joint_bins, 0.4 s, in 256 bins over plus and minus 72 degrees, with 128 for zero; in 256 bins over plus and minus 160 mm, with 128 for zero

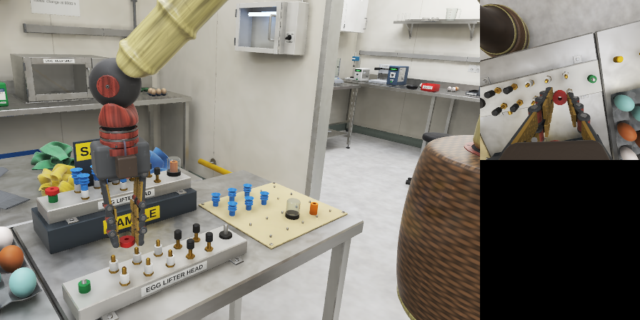R joints -54 48 27 61 0 45 -120, 454 576 965, -1 -1 -100, 11 99 -1, 28. Torso joints 411. Base. Camera -159 793 1319, 75 -59 -31, -60 -80 5

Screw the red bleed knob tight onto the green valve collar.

121 145 118 109 128 139 127 1 128 128 128 128
